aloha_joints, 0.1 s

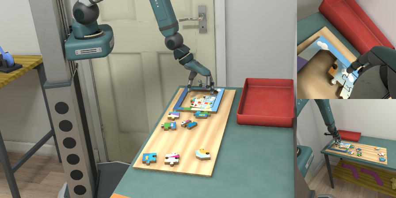R joints 27 46 118 -17 -6, 510 -219 49, -9 -3 -100, 92 -38 -7, 55, tips 15 -1 125, 15 95 125, 7 44 74. Torso joints 701. Camera 304 -1659 699, -1 91 -42, 99 -4 -10
[0.477, 0.796, 2.067, -0.301, -0.110, 0.58, 0.015, -0.001, 0.125, 0.015, 0.095, 0.125, 0.007, 0.044, 0.074, 0.701]

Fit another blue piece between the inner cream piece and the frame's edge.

[0.539, 0.808, 2.075, -0.403, -0.202, 0.62, 0.015, -0.004, 0.125, 0.015, 0.097, 0.125, 0.007, 0.044, 0.074, 0.701]
